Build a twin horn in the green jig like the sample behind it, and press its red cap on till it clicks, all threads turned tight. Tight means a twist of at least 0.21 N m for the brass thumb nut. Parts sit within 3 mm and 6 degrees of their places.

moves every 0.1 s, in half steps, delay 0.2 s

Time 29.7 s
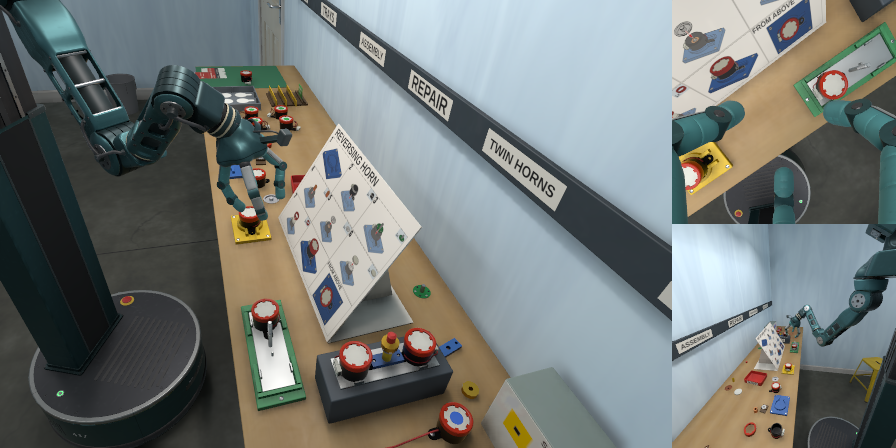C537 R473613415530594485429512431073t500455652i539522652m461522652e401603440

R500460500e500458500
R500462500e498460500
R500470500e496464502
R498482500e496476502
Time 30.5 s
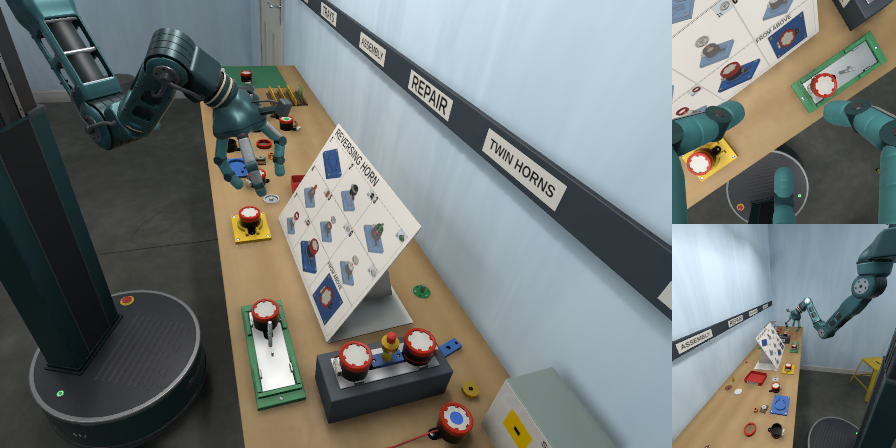C537 R472602415530594485429512431073t500455652i539522652m461522652e400591441

hold
R495508526
R490520554502498500500
R483534583504496500500
R480544607504496498500
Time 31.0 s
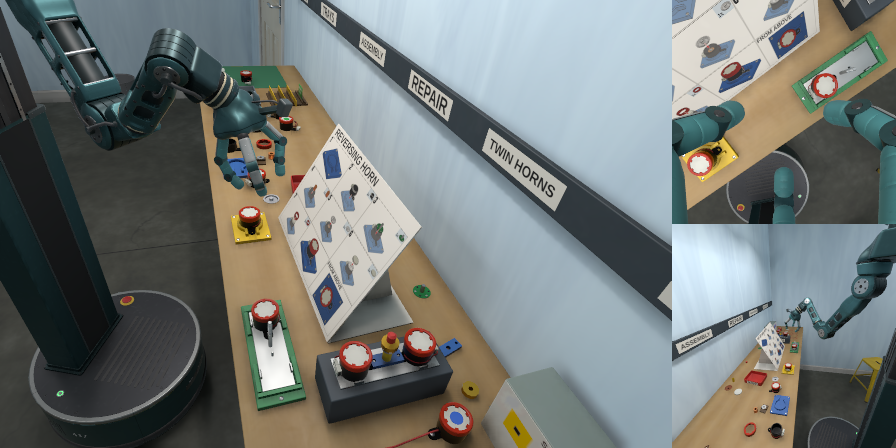C537 R472603419530594486429512431073t500455652i539522652m461522652e398593444

R477548617506494498500
R477548617510492498500
R477548617512490498500
R477548615510490498500
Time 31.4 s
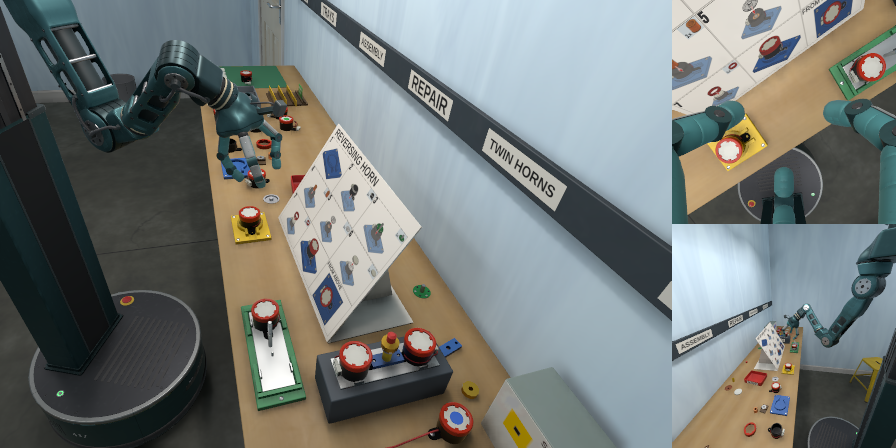C537 R468613442532594490432516429073t500455652i539522652m461522652e388601458

R480548615506490502500
R479548617504490506500
R482548615497490514500
R484550613491490522500
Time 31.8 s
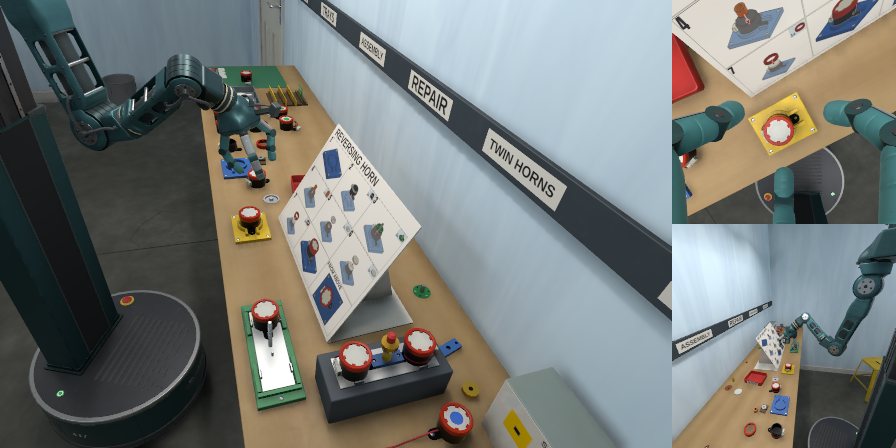C537 R463624468531595498437519425073t500455652i539522652m461522652e377605467

R490548608485492531500
R492548604478494539500
R492550602476494543500
R492552600476494543500
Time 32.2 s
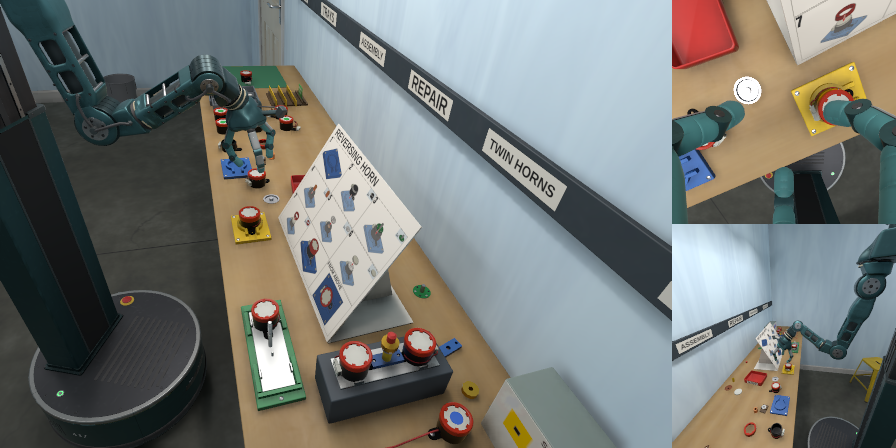C537 R459635492513599490440500420073t500455652i539522652m461522652e384603475

R490554596481496533500
R489554586485498523500
R492546564493500514500
R494532540500500506500
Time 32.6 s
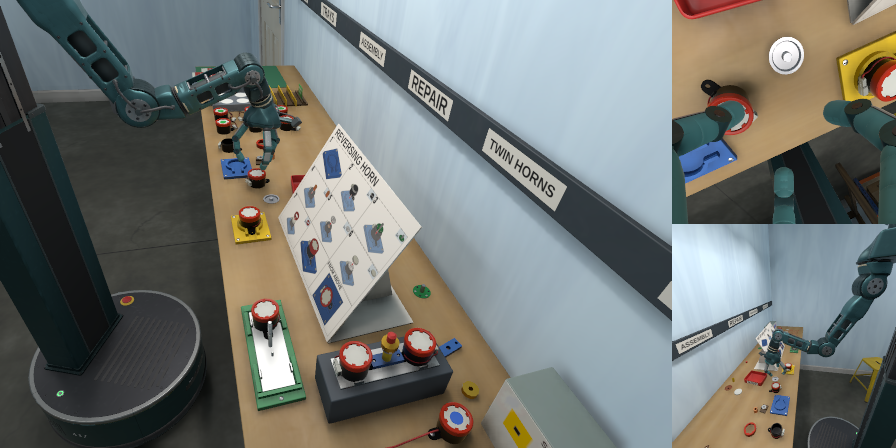C537 R456646512485595473447470421073t500455652i539522652m461522652e397596488

R497516518
hold
hold
hold
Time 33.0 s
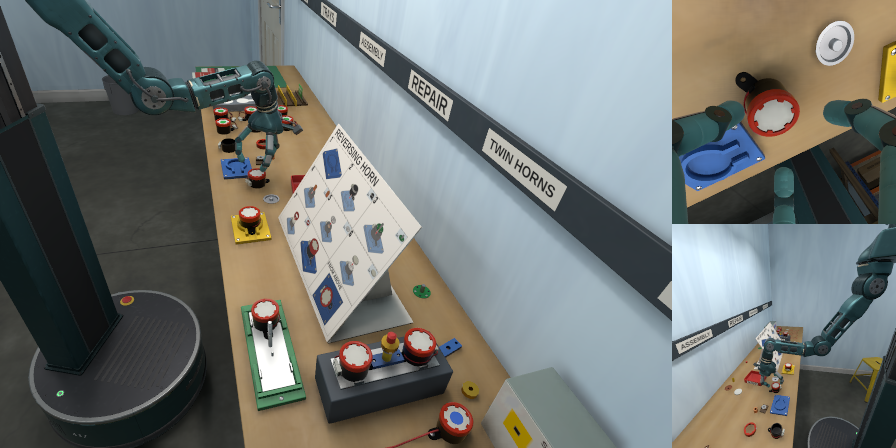C537 R455652520481594472448466421073t500455652i539522652m461522652e399594491

R496512498500504498500
R492524496498508498500
R494538496
R498546498
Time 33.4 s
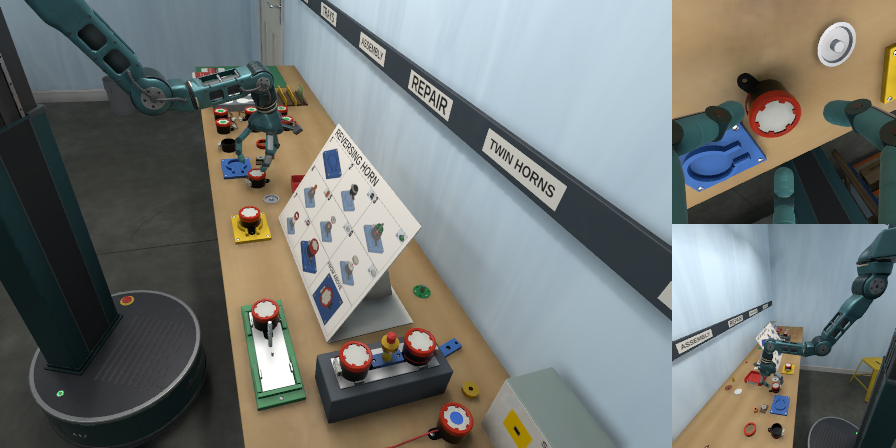C537 R455654520481594472447466423073t500455652i539522652m461522652e398595491

R500542500
R500530500
R500514500
R500504500
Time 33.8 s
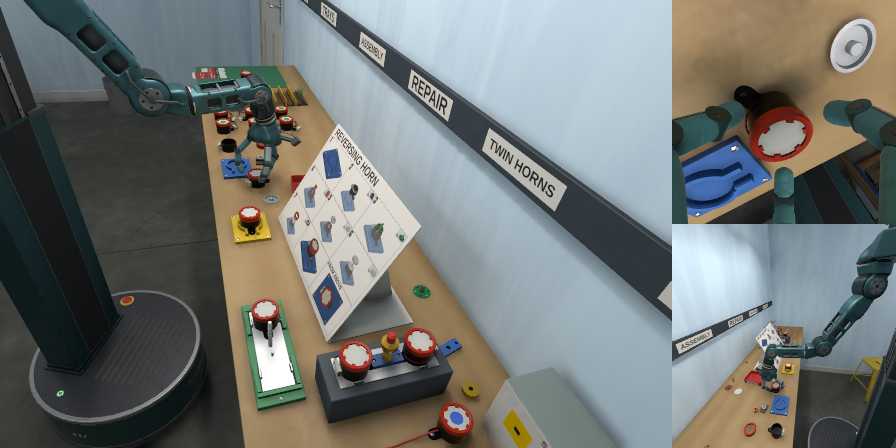C537 R454662519480594472445466424073t500455652i539522652m461522652e398595491

hold
hold
Rt500502500i498499500m502499500
Rt500504500i496498500m504498500
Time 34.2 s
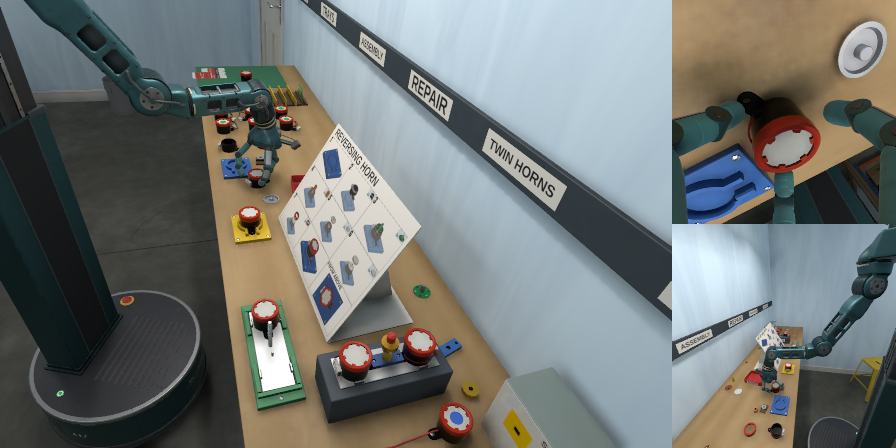C537 R454664519481594472445466423073t500455652i539522652m461522652e398595491

Rt500505500
R500498502t500504500i496498500m504498500
Rt500504500i496498500m504498500
Rt500504500i496498500m504498500
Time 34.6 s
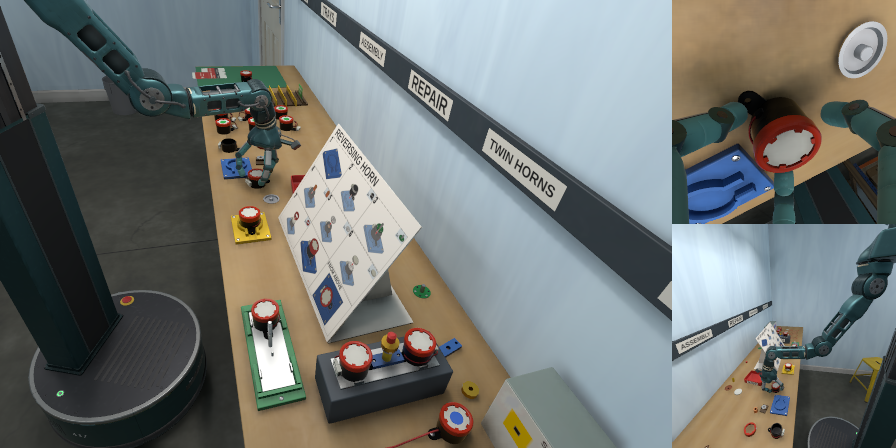C537 R454664519481594472445466423066t500459652i536521652m464521652e398595491

Rt500504500i496497500m504498500
Rt500504500i496498500m504498500
Rt500504500i496498500m504498500
Rt500504500i496498500m504498500
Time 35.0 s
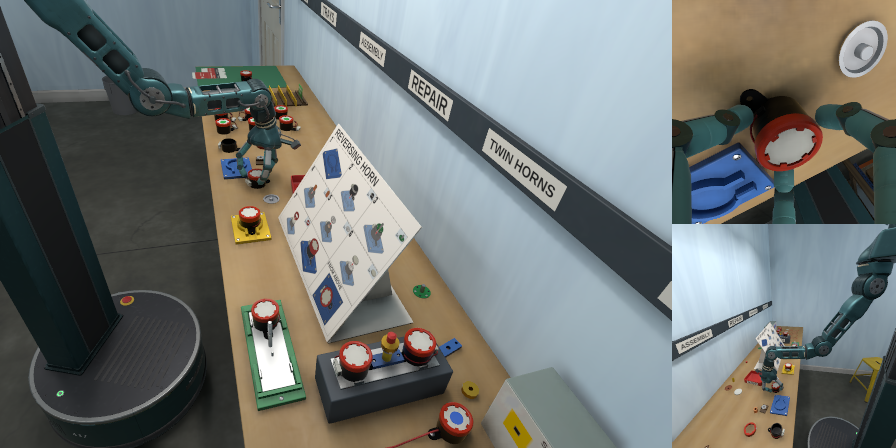C537 R454663520481594472445466423057t500464652i532518652m468518652e398595491

Rt500499500i499500500m504498500
Rt500501500i498499500m501500500
Rt500507498i491495497m508496497
Rt500514496i484490494m514492495
Rt500516494i480488491m519489492
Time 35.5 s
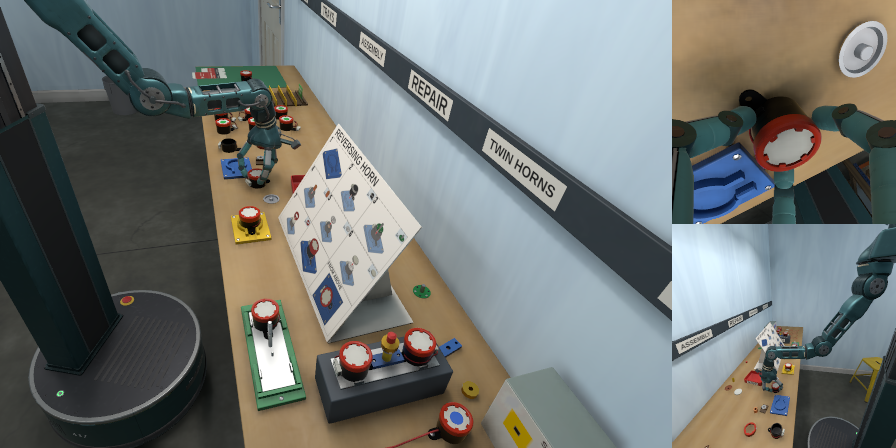C537 R454663520481594472445466423052t500465652i530517653m471517652e398595491

Rt500515495
R500498498
R500484498
R500468498504500498500
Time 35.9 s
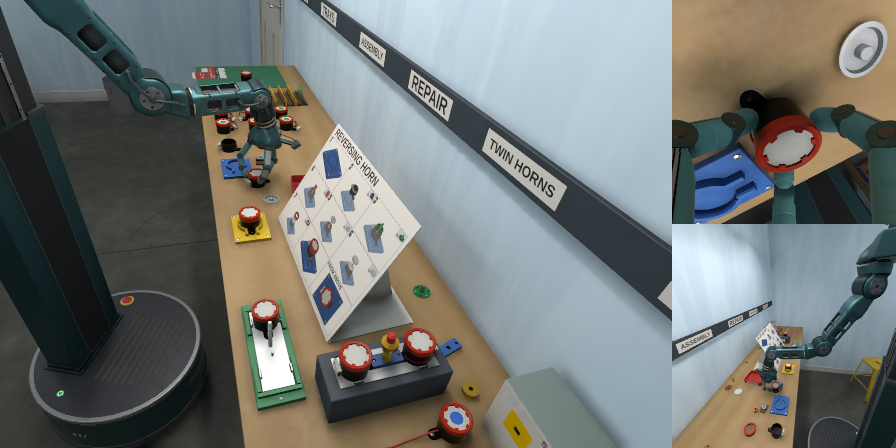C537 R454663520481594472445466423048t500468652i528516652m472516652e398595491

R498450492510496488500
R495436486519490479500
R486420487529482469500
R476412495535474465500
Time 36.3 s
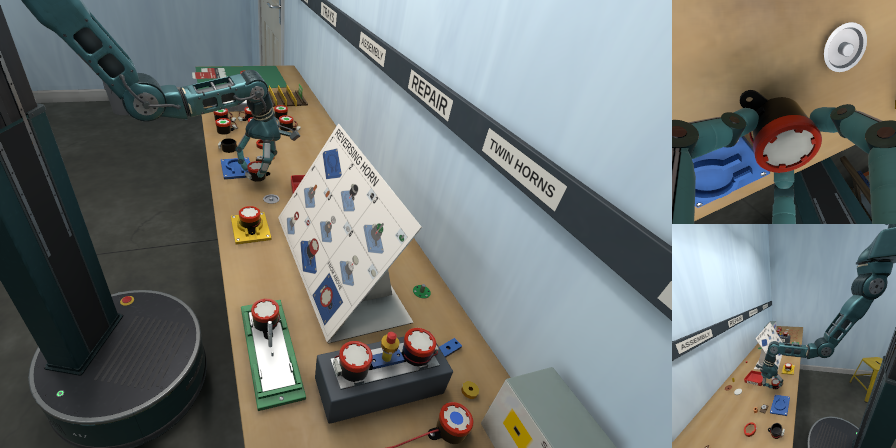C537 R454653518490597479446477419048t500468652i528516652m472516652e392599486

R466416511533464465500
R459424528529456469500
R452436546523450475500
R448444558515448479500
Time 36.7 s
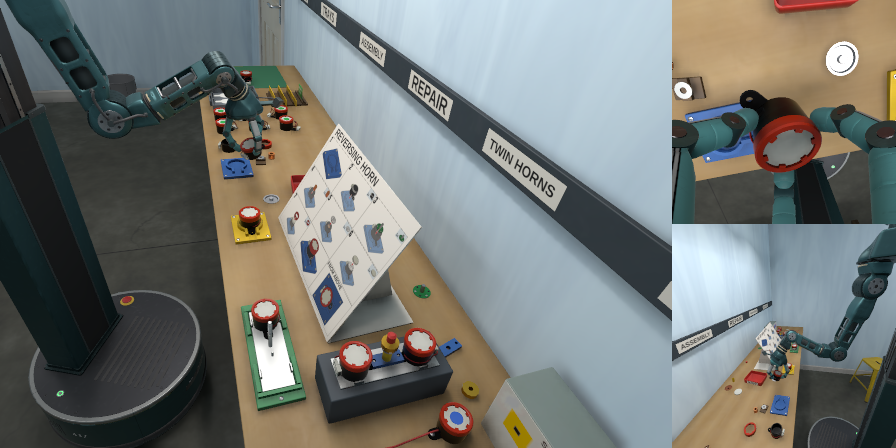C537 R448635521517598505467511406048t500468652i528516652m472516652e376605477

R443448566509448484500
R443452568502450490500
R447458566498452492500
R452464558496458496500
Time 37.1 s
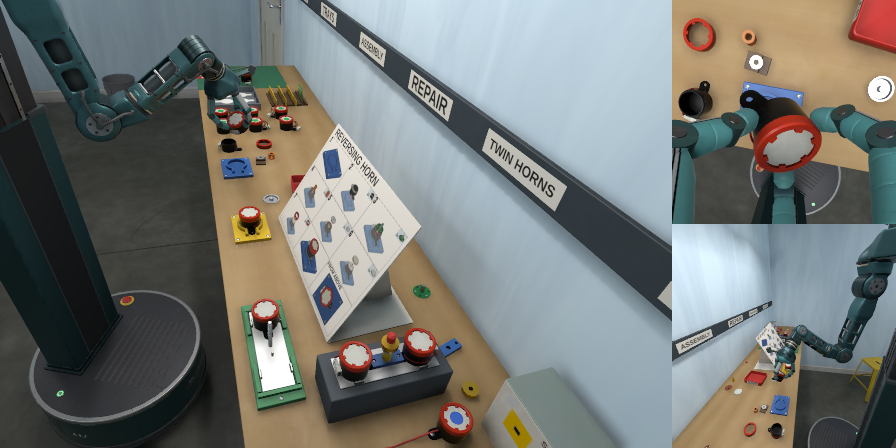C537 R436624535525595520506520402048t500468652i528516652m472516652e374606478

R462472545498468498500
R475482531498478500500
R487492514
hold
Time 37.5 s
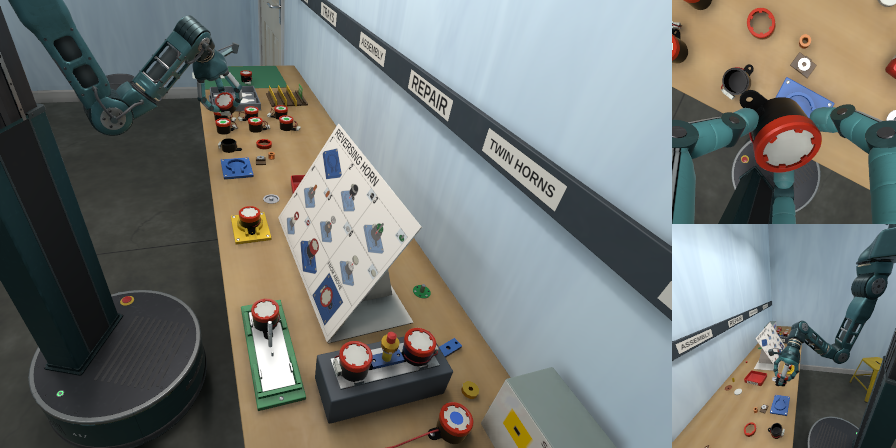C537 R428618545522595524531517406048t500468652i528516652m472516652e377604483

R500500500
hold
hold
hold
B500500498
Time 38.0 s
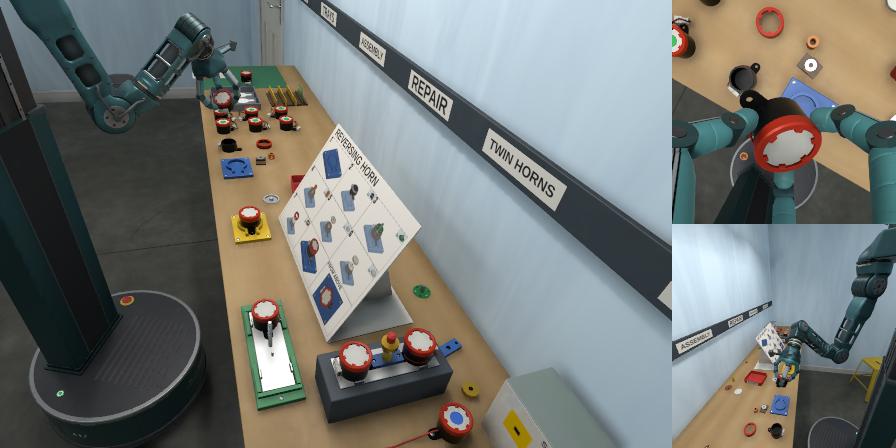C537 R427617546521595524532517407048t500468652i528516652m472516652e378604484

B500500491
B500500481
R500498498 B500500470
B500500461
B500500452
